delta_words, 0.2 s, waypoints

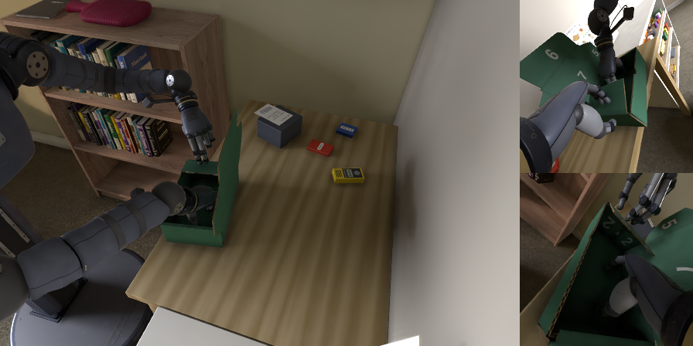R -157 708 534, 13 99 -3, 28 -1 96, 71, tips 12 5 124, 22 95 125, 6 87 125, -10 41 61, -21 40 55. L -179 630 695, 19 95 -23, -33 29 90, 38, tips 16 -25 123, 22 -75 124, 6 -81 125, -10 -40 64, -21 -39 58. Base. Camera 1505, -1 71 70, 100 1 0

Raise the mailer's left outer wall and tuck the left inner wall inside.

R left 1 down 20 near 5 tipleft 1 close 15t503504501i501495501m500500500r500500501l501500501 L right 8 down 10 near 7 tipaway 4 cw 9 open 14t499512501i501494501m500502500r500500502l500500503 B500500500
